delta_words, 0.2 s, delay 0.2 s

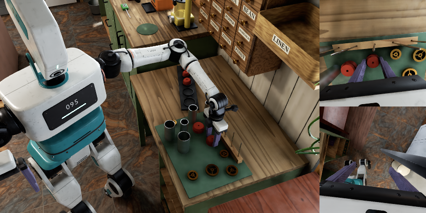R -426 732 354, 0 100 1, -84 0 -54, 128. L 228 1097 826, 1 100 0, 40 0 -92, 51. Base. Camera 1128, -1 72 69, 100 2 0

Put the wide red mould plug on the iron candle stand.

R right 0 L up 18 away 1 tipaway 0 close 6 B500500500
